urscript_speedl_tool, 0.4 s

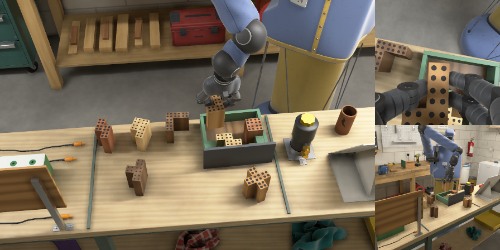R 68 1043 928, -6 94 33, 98 -1 20, 21, tips 0 -22 175, 15 21 177, -15 22 178. Base. Camera 1258, -2 78 62, 100 3 0

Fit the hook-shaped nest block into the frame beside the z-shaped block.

speedl(in_tool([-0.013, 0.010, 0.072, -0.07, 0.00, 0.18]), a=5)
rq_move(244)
set_thumb([0.000, 0.000, 0.000])
set_index([0.000, 0.000, 0.000])
set_middle([0.000, 0.000, 0.000])
set_base([0.000, 0.000, 0.000])
